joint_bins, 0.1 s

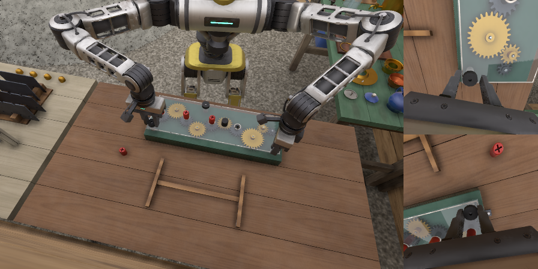R joints 96 58 -97 117 -88 87 71, 389 -227 926, 0 0 -100, -20 -98 0, 28. L joints 115 40 -124 99 -73 71 118, 460 203 924, 0 0 -100, -92 39 0, 40. Torso joints 378. Base. Camera 809 -50 1559, -51 0 -86, -4 100 2

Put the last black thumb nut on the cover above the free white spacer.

127 128 128 128 128 128 171 0 131 126 123 128 131 124 171 93 129 128 128 128
